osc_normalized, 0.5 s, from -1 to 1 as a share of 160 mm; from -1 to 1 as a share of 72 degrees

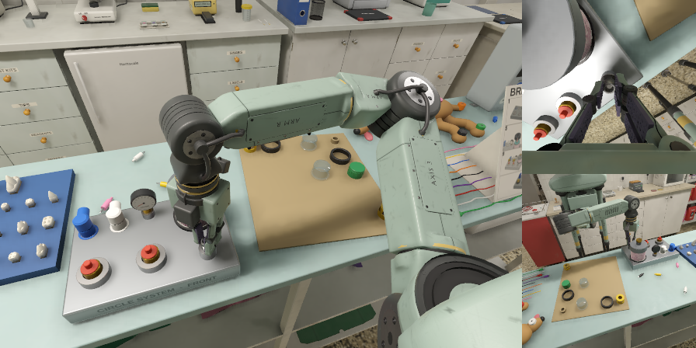R 506 245 94, 0 0 -100, -64 -77 0, 18. Base. Camera 192 255 558, 68 -24 -69, -28 -96 5

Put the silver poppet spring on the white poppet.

[0.000, -0.001, -0.065, 0.000, 0.000, 0.000, 0.76, 0.000, 0.000, 0.000]
